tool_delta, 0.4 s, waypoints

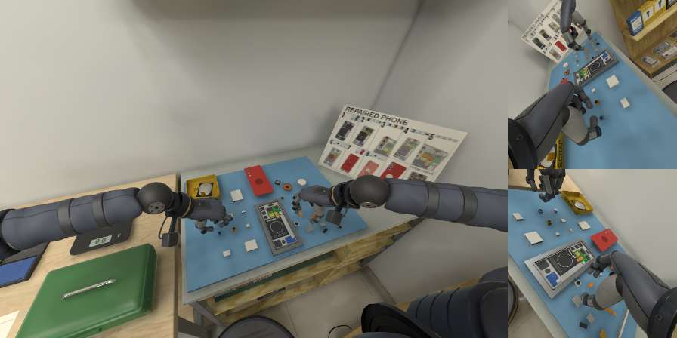R 166 484 305, -4 100 -3, -66 0 75, 40, tips 15 18 124, 24 73 125, 6 74 125, -10 41 66, -21 39 60. L -117 504 267, 3 100 1, -93 4 -37, 8, tips 17 -30 106, 18 -62 108, 6 -44 74, -10 -40 66, -21 -39 59. Base. Camera 1457, 0 68 73, 100 0 0

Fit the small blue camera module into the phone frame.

R487478504501494486493t500503500i500497500m500497500r500501499l501500499 L490498522502501517497t500500500i500501500m500500501r500500499l500499500
